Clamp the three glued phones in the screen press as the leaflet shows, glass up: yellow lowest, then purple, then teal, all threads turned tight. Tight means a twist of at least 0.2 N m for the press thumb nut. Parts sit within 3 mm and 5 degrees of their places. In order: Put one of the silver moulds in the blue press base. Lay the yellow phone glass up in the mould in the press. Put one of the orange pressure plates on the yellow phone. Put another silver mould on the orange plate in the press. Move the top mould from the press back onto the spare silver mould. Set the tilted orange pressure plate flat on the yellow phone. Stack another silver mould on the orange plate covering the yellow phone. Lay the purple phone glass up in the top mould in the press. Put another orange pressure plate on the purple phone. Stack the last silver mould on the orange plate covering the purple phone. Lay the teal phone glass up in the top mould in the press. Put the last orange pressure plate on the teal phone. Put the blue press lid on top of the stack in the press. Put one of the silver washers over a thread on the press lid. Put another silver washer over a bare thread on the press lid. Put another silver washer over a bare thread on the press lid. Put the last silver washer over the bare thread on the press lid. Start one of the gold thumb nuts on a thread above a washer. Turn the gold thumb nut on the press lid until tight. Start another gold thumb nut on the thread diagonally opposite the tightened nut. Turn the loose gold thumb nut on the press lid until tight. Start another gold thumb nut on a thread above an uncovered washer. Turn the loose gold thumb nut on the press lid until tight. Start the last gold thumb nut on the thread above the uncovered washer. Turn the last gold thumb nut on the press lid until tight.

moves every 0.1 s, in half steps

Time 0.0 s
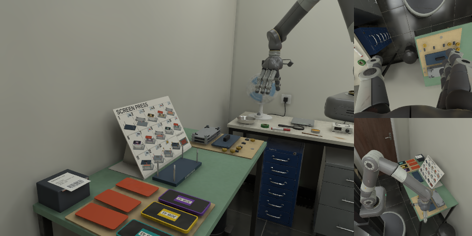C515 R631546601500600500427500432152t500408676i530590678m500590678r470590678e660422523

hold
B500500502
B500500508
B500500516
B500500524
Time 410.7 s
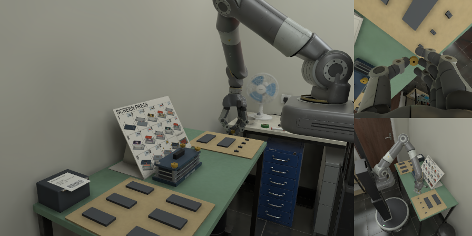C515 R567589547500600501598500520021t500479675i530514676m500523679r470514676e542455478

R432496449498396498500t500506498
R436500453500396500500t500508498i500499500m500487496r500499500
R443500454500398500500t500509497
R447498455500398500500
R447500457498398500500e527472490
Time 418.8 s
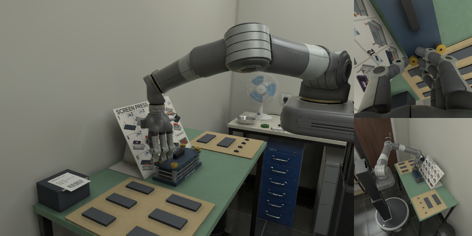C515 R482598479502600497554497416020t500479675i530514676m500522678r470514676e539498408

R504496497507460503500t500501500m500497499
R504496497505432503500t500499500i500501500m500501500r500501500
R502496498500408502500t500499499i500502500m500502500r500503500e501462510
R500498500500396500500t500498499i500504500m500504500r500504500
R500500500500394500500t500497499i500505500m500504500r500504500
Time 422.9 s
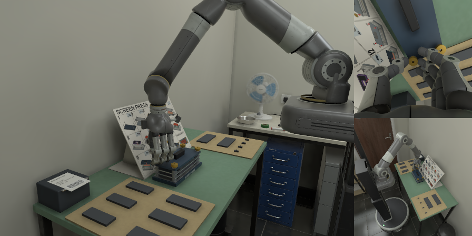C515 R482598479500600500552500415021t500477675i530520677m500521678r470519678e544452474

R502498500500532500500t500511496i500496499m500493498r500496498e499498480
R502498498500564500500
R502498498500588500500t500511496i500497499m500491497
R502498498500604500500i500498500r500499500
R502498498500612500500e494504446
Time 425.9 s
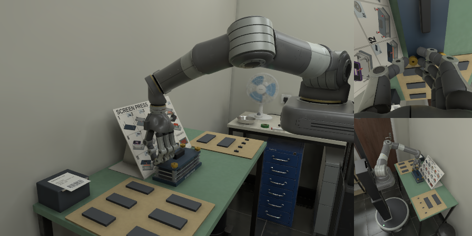C515 R482598479500600500568500427020t500478676i530518677m500521678r470517677e540495406

R502500500500564500500r500499500
R502500500500528500500
hold
hold
R502498498500480500500t500505498m500495498
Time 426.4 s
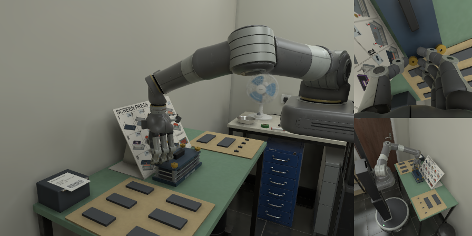C515 R482598479500600500553500415020t500478676i530518677m500521678r470516677e541500405

R502496498500458498500t500502499m500498499
R500496500500430498500t500499500i500501500m500501500r500501500
R500498500500406500500t500498500i500503500m500503500r500503500
R500498498498394500500t500497500i500504500m500504500r500504500e499456518
R502498500500392500500t500497500m500504500r500504500
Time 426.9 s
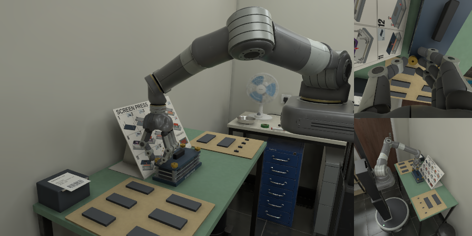C515 R482598479500600500595500469026t500475676i530520677m500524678r470518677e540490409

R500500500500392500500t500498500m500502500r500503500
R500500500500394500500i500502501r500504501
R500498500500394500500i500503501r500504501
R500498500500394500500
R500498500500394500500m500499500e499460535
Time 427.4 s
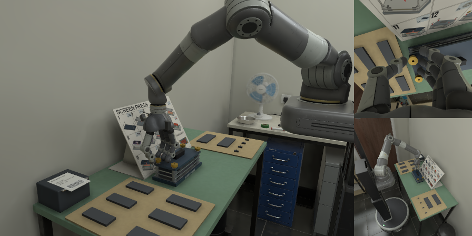C515 R482598479500600500567500574029t500473676i530524678m500526678r470524678e540476417

R500498502500394500500
R500500500500394500500
R500500500500394500500
R500498500500394500500
R500498500500394500500e502468544
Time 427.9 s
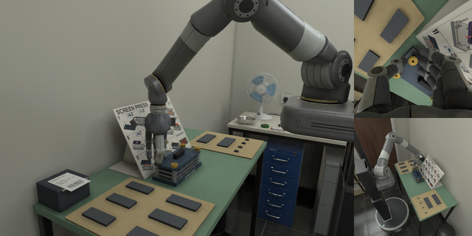C515 R482598479500600500470499596029t500473676i530524678m500525678r470524678e540465429

R502498500500392498500r500501501
R502500500500394498500
R500500502498394500500i500501500r500501500e503474548
R500500502498394500500
R500498500500394500500
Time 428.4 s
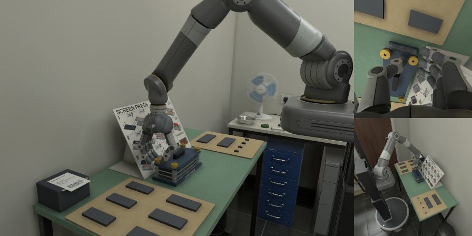C515 R482598479500600500406500533029t500473676i530525678m500525678r470525678e541458442

R500498500500394500500
R500500500500394500500
R500500500500394500500e502488542
R500500500500394500500
R500500500500394500500
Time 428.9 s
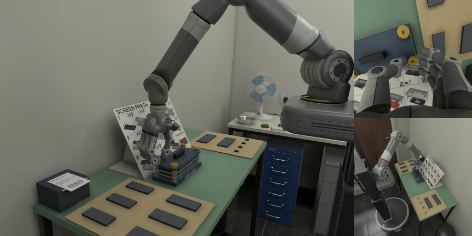C515 R482598479500600500431500427029t500473676i530525678m500525678r470525678e542453456

R502500502500394498500
R500500502500394498500
R500502500500394500500e504498540
R500502498500396500500
R500500500500408500500
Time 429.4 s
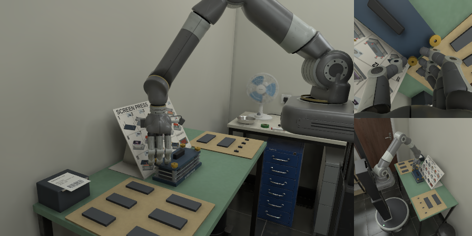C515 R482598479500600501526500403029t500473676i530525678m500525678r470525678e543452468

R500500502498422500500
R500500500498454500500
R500500500500486500500
hold
hold
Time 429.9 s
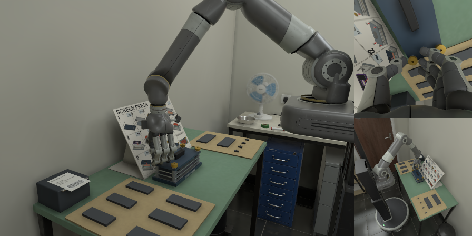C515 R482598479500600500553500415029t500473676i530525678m500525678r470525678e544452473

Rt500506500i500496500m500494500r500495500
hold
Ri500496500r500495500
Rt500503499i500499500m500498499r500499500
Rt500510496i500497499m500494498r500497499
Rt500515494i500495498m500491497r500495498
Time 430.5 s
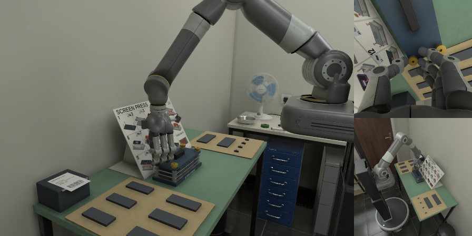C515 R482598479500600500552500415022t500477676i530521678m500522679r470520678e544452473

R500500498500516500500t500513495i500496498m500492497r500496498
R502500498500548500500i500497499m500491497r500497499
R502500498500576500500t500509497i500499500r500499500e494500462
R502500498500598500500
R501500496500610500500
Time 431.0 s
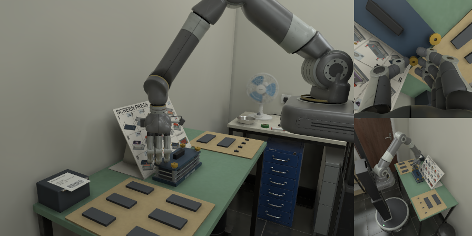C515 R482598479500600500501500400020t500479676i530517676m500522678r470516676e543452467

R502500498500614500500t500508497i500501500r500501500
R500500498500614500500i500501501m500492498e494508446
R500500498500612500500t500507498
R500500498502612500500
R498500498502612500500
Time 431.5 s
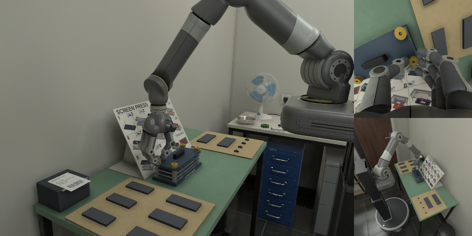C515 R482598479500600500411500453021t500479676i530518677m500522679r470517676e541454453

R498500498500612500500
R498500500500612500500t500507498r500501501e494520446
R498500500500610500500i500501500m500493498
R500500500502610500500t500506498
R500500500500612500500
